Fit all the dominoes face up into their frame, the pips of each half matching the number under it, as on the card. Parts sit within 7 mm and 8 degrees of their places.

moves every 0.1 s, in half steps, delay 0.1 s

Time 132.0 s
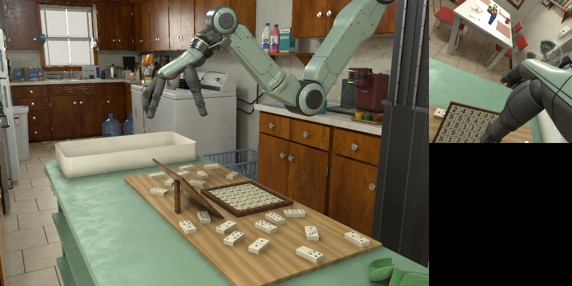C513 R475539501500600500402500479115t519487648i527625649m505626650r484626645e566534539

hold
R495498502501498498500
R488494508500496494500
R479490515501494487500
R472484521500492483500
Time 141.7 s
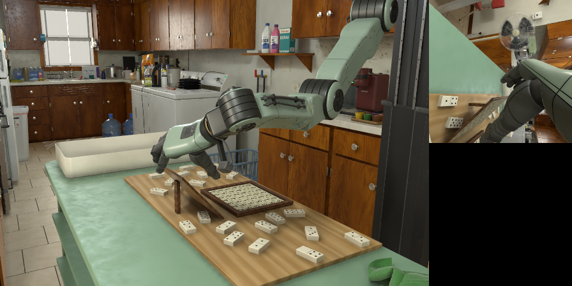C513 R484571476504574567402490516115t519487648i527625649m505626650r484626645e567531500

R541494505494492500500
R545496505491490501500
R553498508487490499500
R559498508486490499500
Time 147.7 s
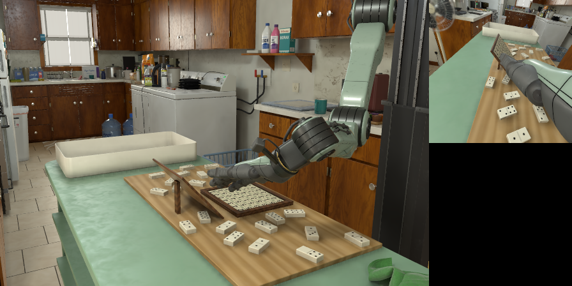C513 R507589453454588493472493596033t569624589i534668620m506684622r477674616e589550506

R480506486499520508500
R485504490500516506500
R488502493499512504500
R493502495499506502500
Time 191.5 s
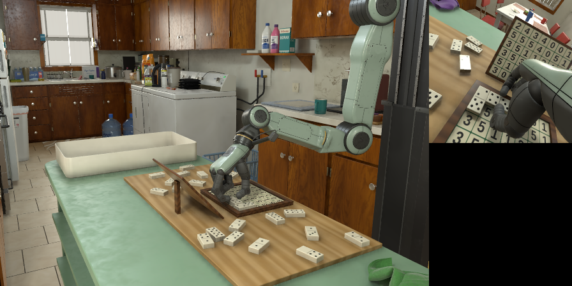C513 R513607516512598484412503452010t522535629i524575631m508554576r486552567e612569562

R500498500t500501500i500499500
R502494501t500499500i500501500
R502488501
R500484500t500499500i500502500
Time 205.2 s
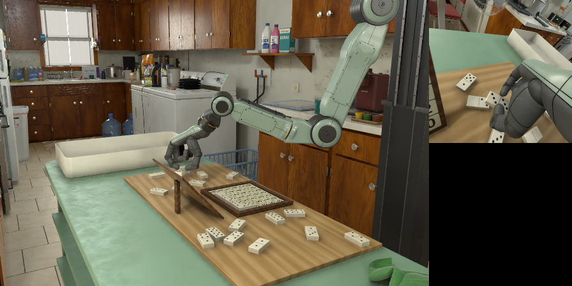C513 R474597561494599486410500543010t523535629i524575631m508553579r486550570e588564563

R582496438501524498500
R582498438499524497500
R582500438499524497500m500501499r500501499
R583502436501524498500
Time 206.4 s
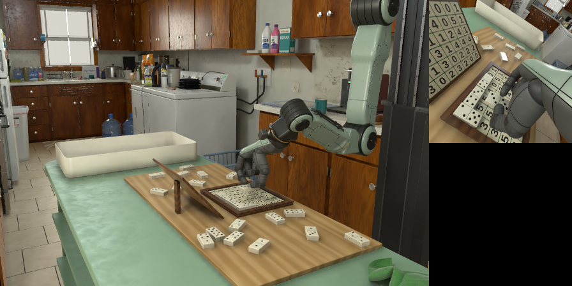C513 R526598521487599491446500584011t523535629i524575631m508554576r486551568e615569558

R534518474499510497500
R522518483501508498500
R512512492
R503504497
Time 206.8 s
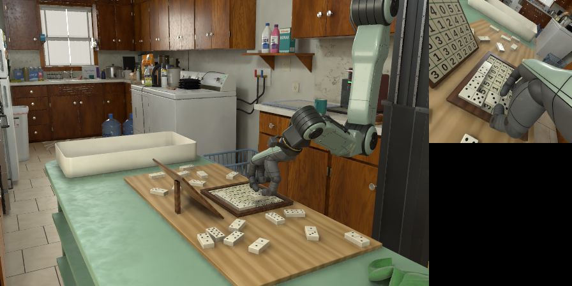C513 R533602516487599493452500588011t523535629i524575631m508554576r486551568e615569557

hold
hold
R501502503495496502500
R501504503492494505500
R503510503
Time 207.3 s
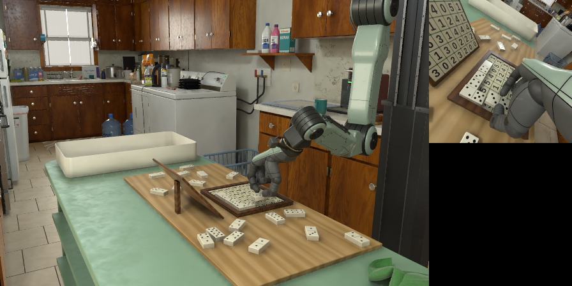C513 R533602516486599491451501587011t523535629i524575631m508554576r486551568e616569558

R502514501
R497514497499500502500
R494510493
R498510495
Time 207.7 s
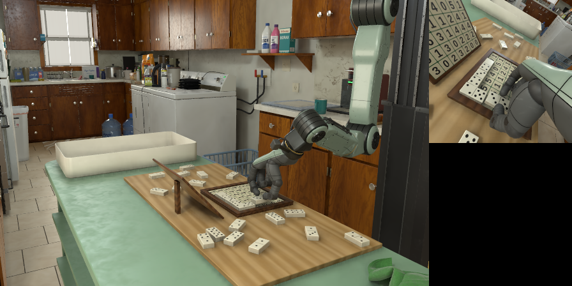C513 R533605516485598488449502586011t523535629i524575631m508554576r486551568e618569560

R501512496
hold
Rt499503499i501496498
Rt500501500i500498500
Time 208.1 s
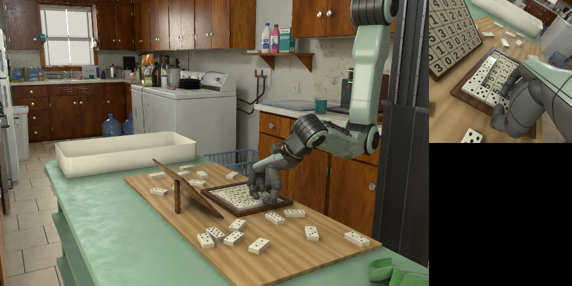C513 R533607515484598488449502586011t523535629i524575631m508554576r486551568e618569560

R500496500t500499500i500501500
R500488500
R500482500t500499500i500502500
R500488500t500496500i499505500m500499505r500498504
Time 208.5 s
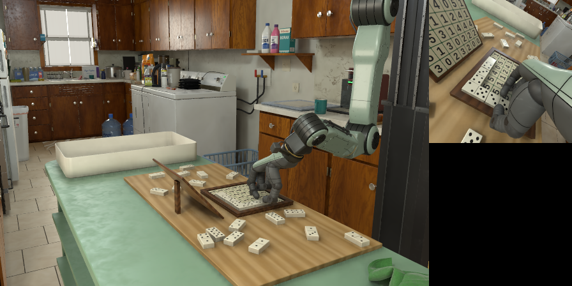C513 R533606515484598488449502586011t522534629i524576631m508554576r486551568e618569559

Rt500497500i499505500m500498509r500497507
Rm500498509r500497508
Rm500500507r500499507
R500498500m500500505r500500505
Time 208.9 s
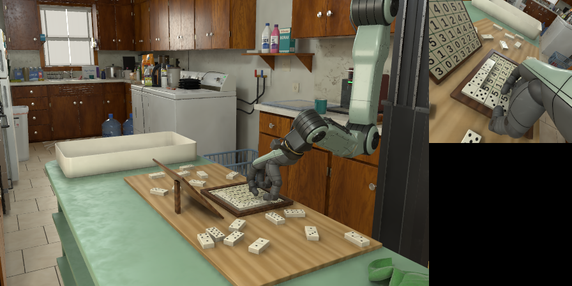C513 R533604515484598488449502586016t522531629i523581631m508552584r486548574e617569559

R493492506500504500500
R488486515499508502500m500500502r500500502
R480486524499514502500
R472488534499520504500m500500501
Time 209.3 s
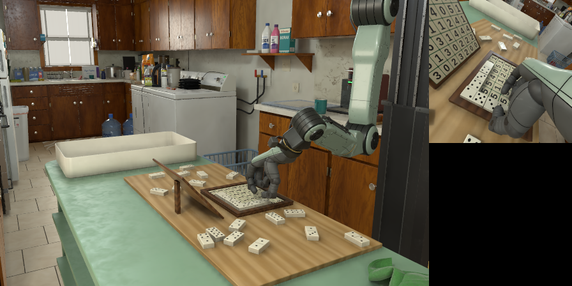C513 R532603517483598489452502588016t522531629i523581631m508552589r486548579e617569559

R462490543499524504500
R455492549500528506500
R453494555500532506500t500501500
R452494557500534506500
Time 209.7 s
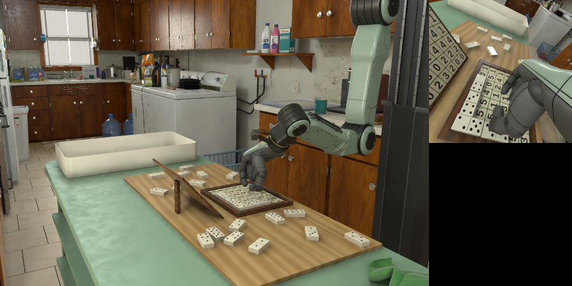C513 R523600526479597491468502595016t522531629i523581631m508552590r486548580e613569556

R450496556502534507500
R450498556502534507500
R450500558502534507500
R450502558502534507500
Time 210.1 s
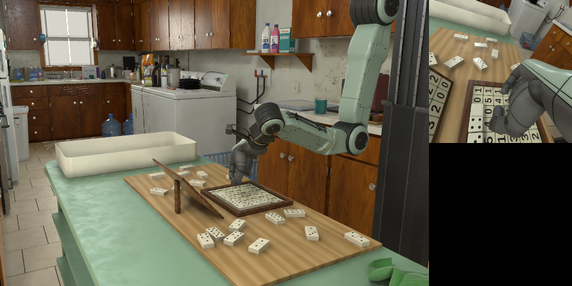C513 R512600539473596497494502600016t522532629i523581631m508552590r486548580e605568553

R450504556502532507500
R451504554502532507500
R455504549503530508500
R459506544504526506500
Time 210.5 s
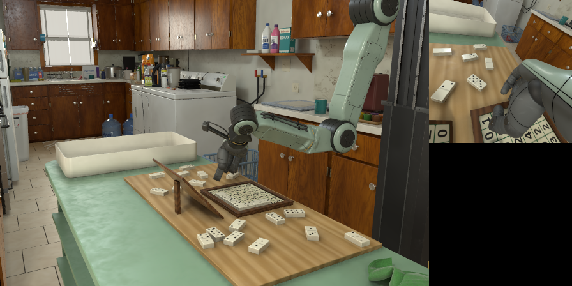C513 R501600552468595505519502598016t522532629i523581631m508552590r486548580e594565552

R466508538503522503500
R472506532501520503500
R478506524500514504500
R485506516501510503500
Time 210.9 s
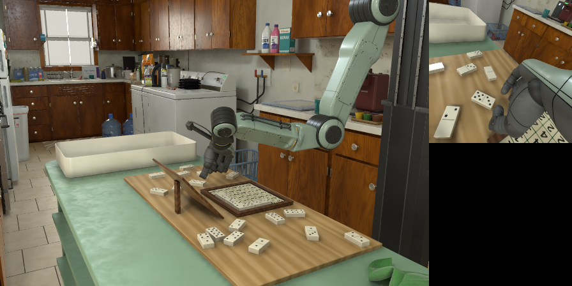C513 R493602561467593513537501593016t522532629i523581631m508552590r486548580e585562551

R493504508
hold
hold
hold
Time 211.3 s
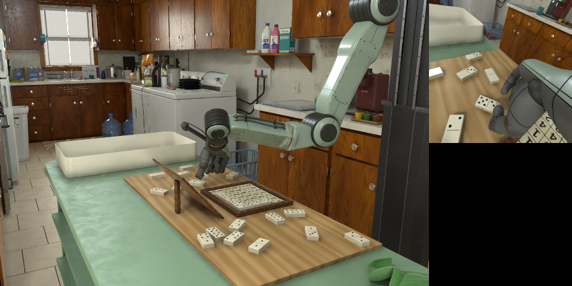C513 R490603563466593515541501591016t522532629i523581631m508552590r486548580e582561551

R485514505499500502500
R470528510
R473528509
R485522505
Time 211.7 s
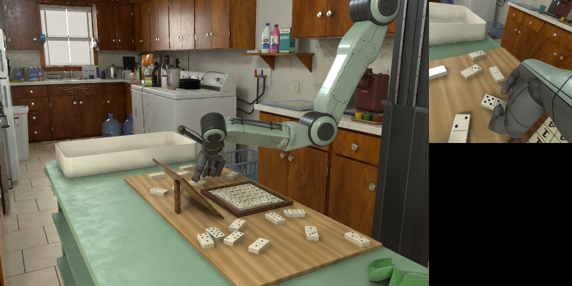C513 R486607565466593514541501591016t522532629i523581631m508552590r486548580e580560551

R497512503
hold
R500500500
Rt500501500i500498500
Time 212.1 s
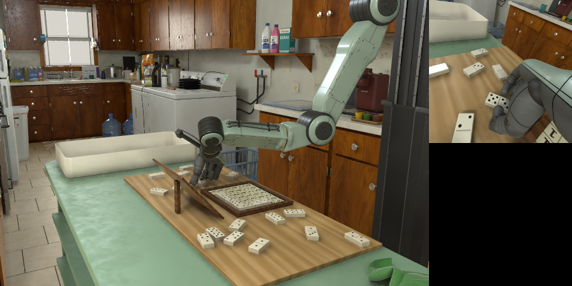C513 R485609565466593514541501591016t522532629i523581631m508552590r486548580e579559551

Rt500504500i501495500
Ri501495500
Rt500504500i501494500
Ri501495500
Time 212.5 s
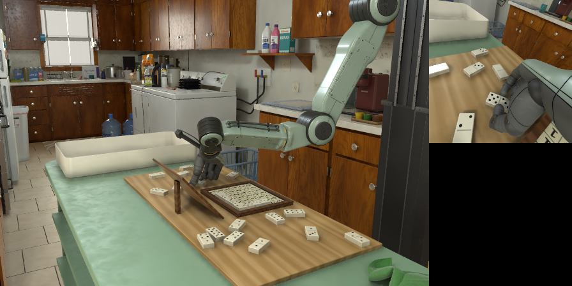C513 R485609565466593514541501591010t522535629i524577631m508552590r486548580e578559551

Rt500497499i500499499
Rt500500498i500497498m500500499r500500499
Rt500503498i500496498m500499496r500500496
R500498500i500496498
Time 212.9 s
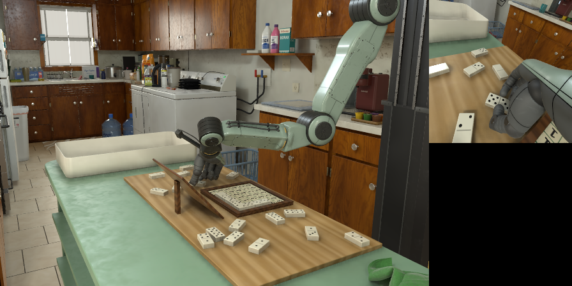C513 R485609565466593514541501591010t522534628i524575630m508552589r486548579e578559551

R502484501t500504499i501495498m500500496r500500496
R503470499500498500500m500500496r500500497
R514460492500494500500m500500496r500500497
R528456483500488500500m500500496r500501497
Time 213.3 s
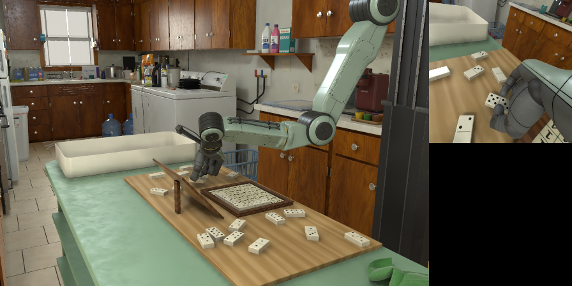C513 R486605565465593514540501592009t522535629i524575631m508552583r486548574e579559551

R549464468500480500500m500500496r500501497
R565474454502472501500
R575484450502466501500m500500497r500501497
R578492449500466500500
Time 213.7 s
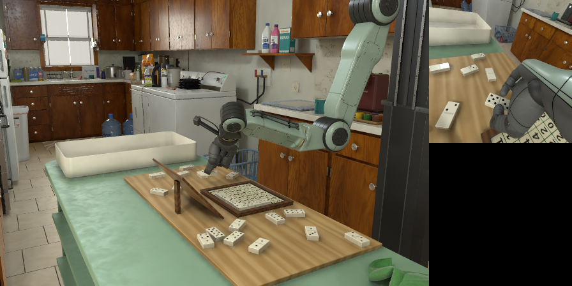C513 R497597557463593508523501597009t522535629i524575631m508552579r486549571e591564552

R579498447500466500500m500501498r500501498
R579500445501464498500
R579502447501464498500m500502499r500502499
R579502447498464499500
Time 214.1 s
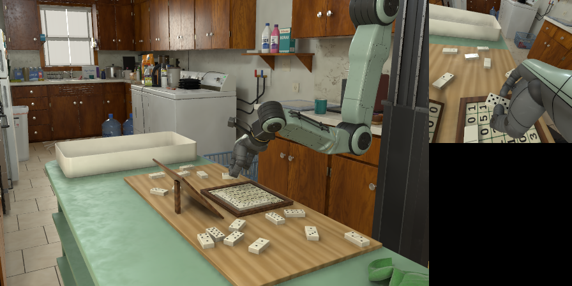C513 R515596545462593498497500600010t522535629i524575631m508553577r486550568e610569557

R577506446498464499500
R577508446498466499500
R571510450498468499500
R562510456500470500500
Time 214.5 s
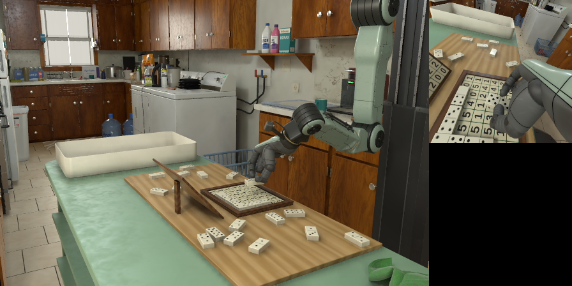C513 R532597532464593488471501596010t522535629i524575631m508554576r486552568e624570566

R553512463501474498500
R544516470499478497500
R533518476498484499500
R521518485498490499500
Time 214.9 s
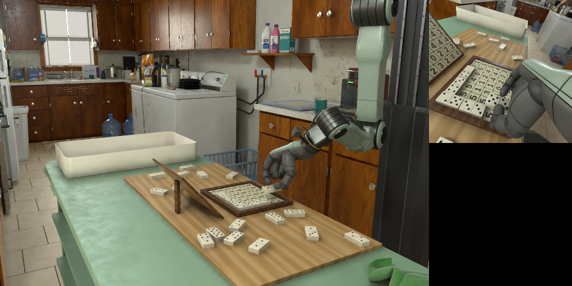C513 R543600525467593483454500589010t522535629i524575631m508554576r486552568e630569575

R512512492
hold
hold
hold
R498502499494498500500
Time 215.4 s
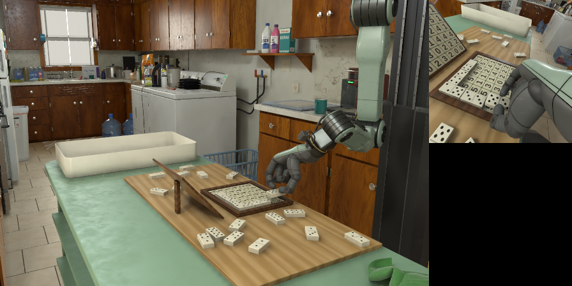C513 R545602523468593481451501587010t522535629i524575631m508554576r486552568e631568577

R497504501491498501500
R499508502494500500500
R500514500
R496514499
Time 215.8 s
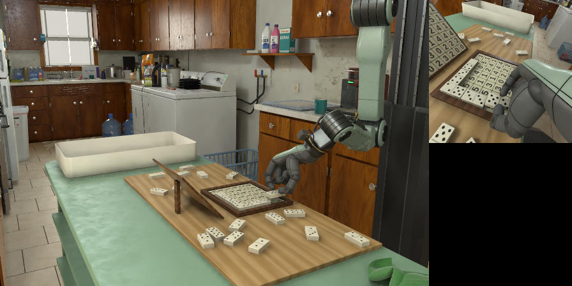C513 R545603523468592477451505587010t522535629i524575631m508554576r486552568e633568579

R493510495
R498510495
R501512496
R501508496
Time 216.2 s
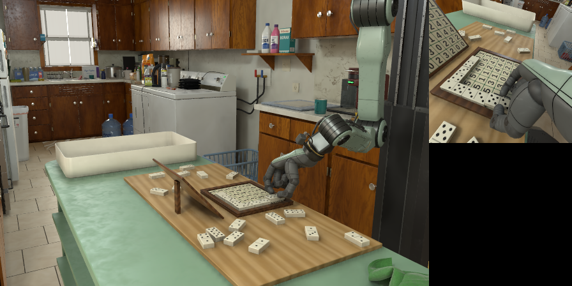C513 R544606522468592477451505587010t522535629i524575631m508554576r486552568e632568578

Rt500503498i500497499
R500498500t500501499i500499499
R500496500t500499500i500501500
R500488500
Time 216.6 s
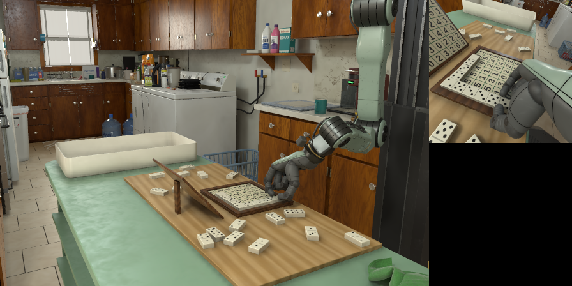C513 R544607522468592477451505587010t522535629i524575631m508554576r486552568e632568578

R500484500t500498500i500501500
R500490500t500497500i499505500m500499504r500498504
R500496500t500497500i499505500m500498508r500497507
Rt500499500m500498509r500497508
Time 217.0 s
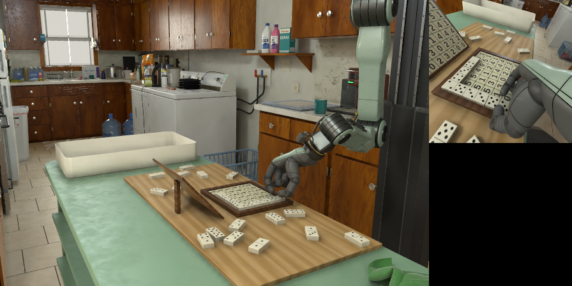C513 R545604522468592477451505587013t522533629i523577631m508554577r486551569e632568578

Rm500500507r500499507
R497498501m500501505r500500505
R489492506m500501504r500500503
R479484515
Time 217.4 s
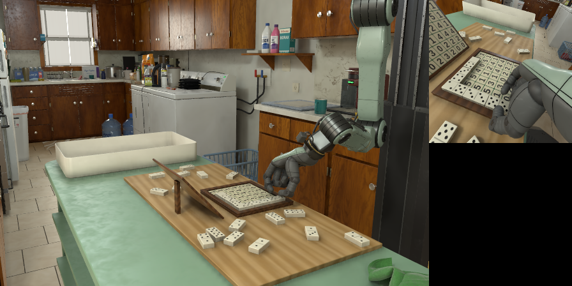C513 R544604522468592477451505587016t522532629i523581631m508552587r486549578e632568578

R463484529503500499500
R448486540503498497500
R434488547503498497500
R424490556506500496500
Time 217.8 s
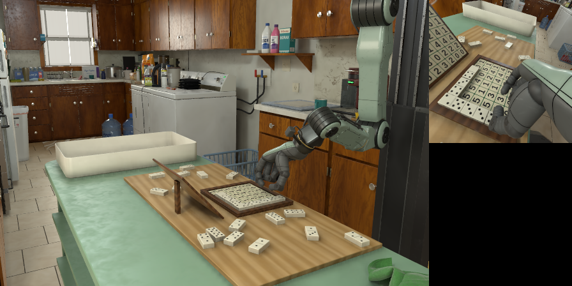C513 R537601528470593477450505586016t522532629i523581631m508553589r486549579e632568574

R419490561506500496500
R413492563506498496500
R413494565506498496500
R413494565506500496500
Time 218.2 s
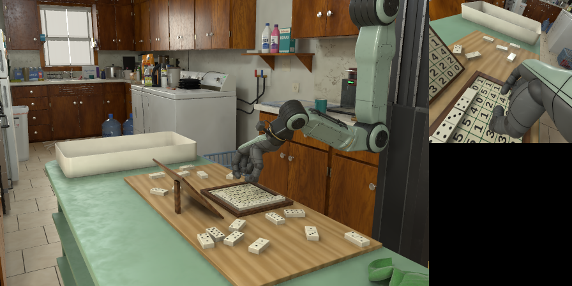C513 R519599541474594480449504586016t522532629i523581631m508553589r486549579e626569566

R413496565506500496500
R413496565506500496500
R413498565506498496500
R413500565505498498500
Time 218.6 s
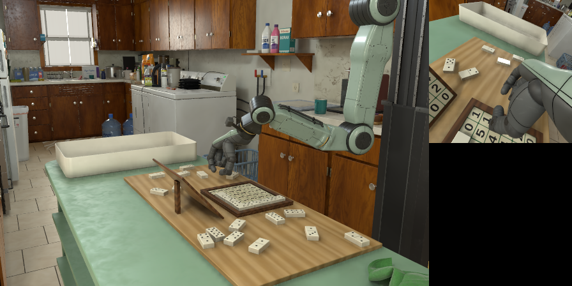C513 R500598555478596483448504585016t522532629i523581631m508553589r486549579e611569561

R413502565505500498500
R411502564506500496500
R413504565506498496500
R413506565506498496500
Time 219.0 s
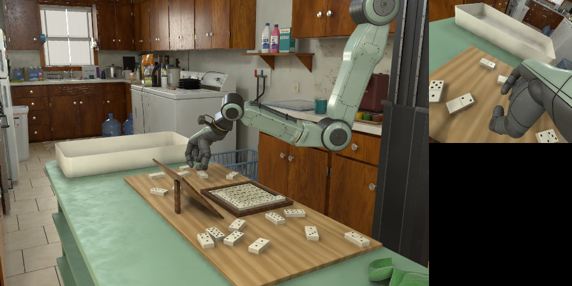C513 R480598570482597486447503585016t522532629i523581631m508553589r486549579e593565561

R417508560506498496500
R423506556505500498500
R436508548504500500500
R449508538504498500500
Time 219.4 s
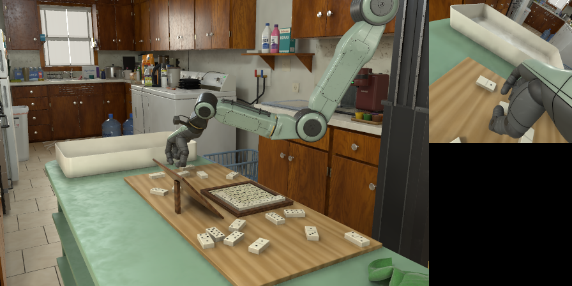C513 R462600584486598489446502584016t522532629i523581631m508553589r486549579e575558565

R461508528503500499500
R470506521503500499500
R483504511
R495502502
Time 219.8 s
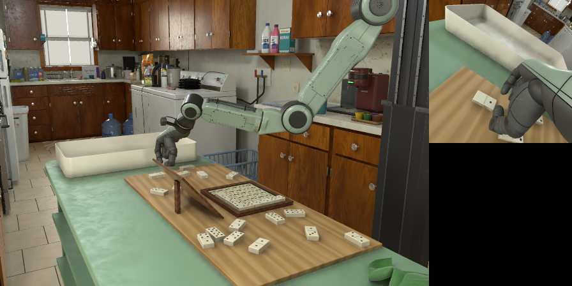C513 R453602591488599491445501584016t522532629i523581631m508553589r486549579e565553567

hold
hold
hold
R486518486
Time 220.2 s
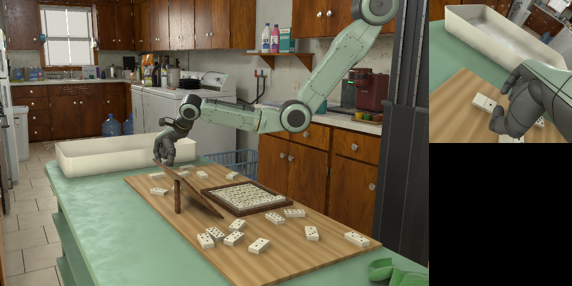C513 R452602591488599491445501584016t522532629i523581631m508553589r486549579e565553567

R473534476
R478534481500498500500
R488526491
R497514497500500500500
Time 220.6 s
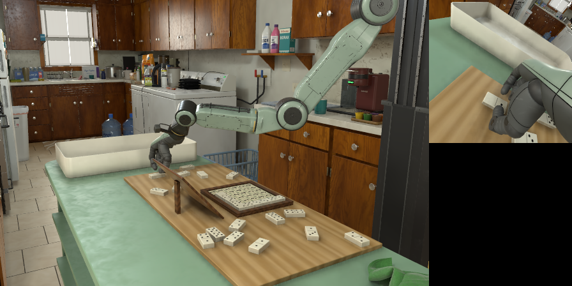C513 R448608588488599491445501583016t522532629i523581631m508553589r486549579e561550566

hold
hold
Rt500502500i500498500
Rt500505500i501495500
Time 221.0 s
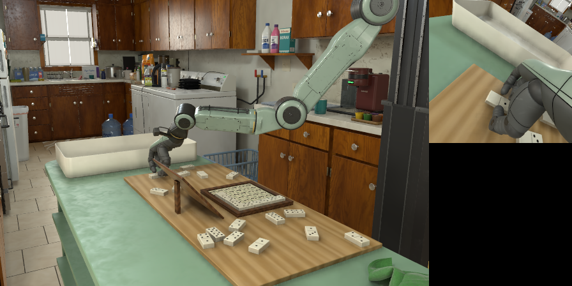C513 R448609587488599491445501583016t522532629i523581631m508553589r486549579e561550566

Ri501495500
Ri501495500
Rt500502500i500495500
Rt500499499i500498499
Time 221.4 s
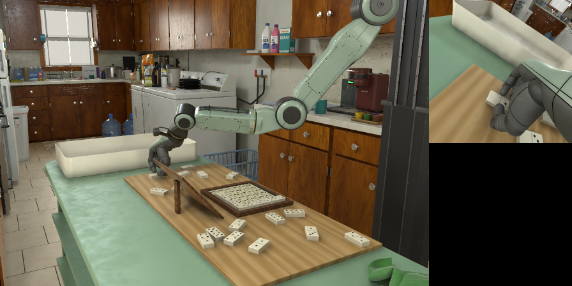C513 R447609587488599491445501583010t522536629i524576631m508553589r486549579e561550566

Rt500501498i500496498m500500497r500500497
Rt501502497i501496497m500499496
R500496500t501505498i501495498r500500496
R500484500m500500496r500500497
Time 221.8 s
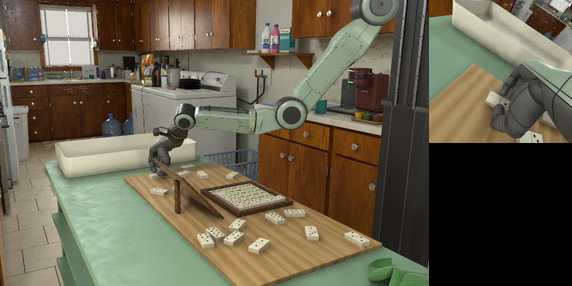C513 R447609587488599491445501583010t522535629i524575631m508553587r486549577e561550566

R503468497500498500500m500500496r500500497
R513458490500490500500m500500496r500500497
R522458481500480500500m500500496r500501497
R532466472500472500500
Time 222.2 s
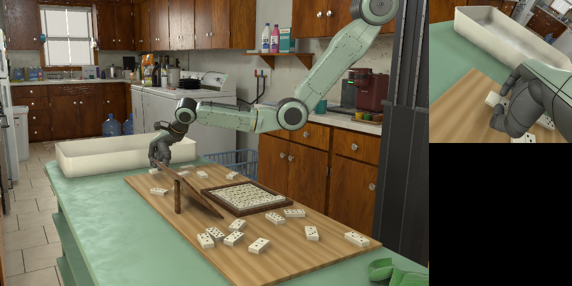C513 R449603586488599491442501581009t523535629i524575631m508552582r487549573e563551566

R540476464498468499500m500500496r500501497
R541488460498464499500
R543494461500462500500m500501497r500501497
R543496461500462500500
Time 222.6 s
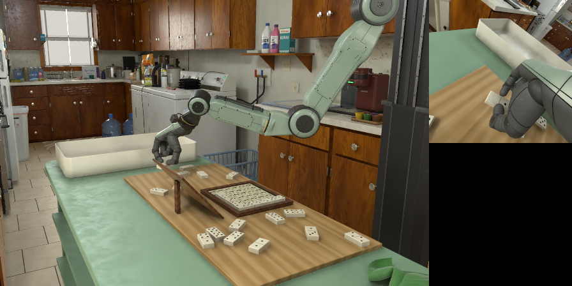C513 R457598579491599488424501565009t523535629i524575631m508552578r486550570e573557566

R544496459498462499500
R544498459498462499500m500501499r500501499
R543500461498462499500
R544500459498462499500
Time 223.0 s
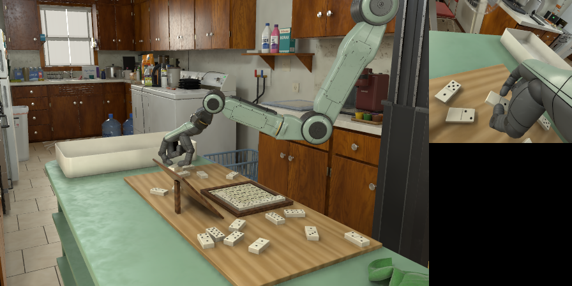C513 R467597570494599486409500541010t523535629i524575631m508554576r486551568e583562565

R544500459498464499500
R544502459499464497500
R542502458499462497500
R542504458498462499500
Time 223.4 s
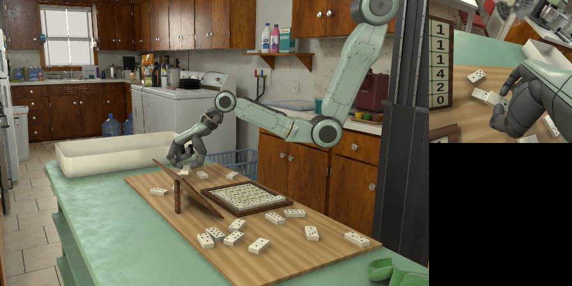C513 R477597561499599486401501513010t523535629i524575631m508554575r486551567e591565565

R543504461498462499500
R544506459498462499500
R544506459498464499500
R540508462498466499500
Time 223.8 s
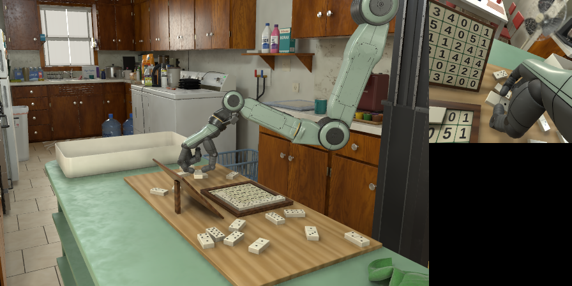C513 R487597551503599486401500484010t523535629i524575631m508554575r486551567e596566565

R535508464498468499500
R531510469501472498500
R527512474501476498500
R521514480498482499500
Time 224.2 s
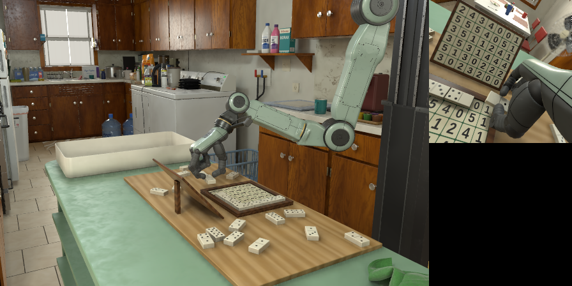C513 R495599544506599487408501460010t523535629i524575631m508554575r486551567e600567564

R514514486498488499500
R507510494
hold
hold
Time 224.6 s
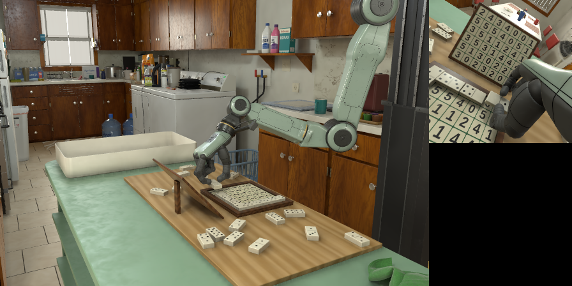C513 R499602540508599487413501451010t523535629i524575631m508554575r486551567e601568564

hold
R502502501498496499500t499504498
R503504503496494499500
R503510503496496499500
